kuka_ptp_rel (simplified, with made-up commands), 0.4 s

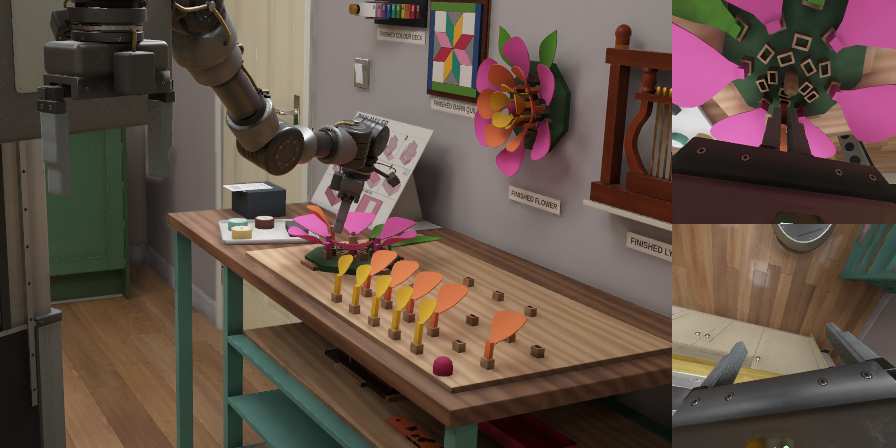R joints 124 36 -118 108 -75 24 159, 505 -278 1261, 0 0 -100, 0 100 0, 110. L joints -10 41 80 52 16 -102 112, -4 807 930, -24 -15 -96, 53 -85 0, 10. Torso joints 927. Base. Camera 1203 -893 1432, -57 79 -23, 81 59 2

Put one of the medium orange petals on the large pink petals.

R: PTP_REL {A1 0.01, A2 -0.10, A3 0.04, A4 0.02, A5 -0.01, A6 0.02, A7 0.11}
L: PTP_REL {A1 1.37, A2 0.88, A3 -0.18, A4 -5.77, A5 -0.33, A6 4.53, A7 0.24}
L: GRIP(9.7)
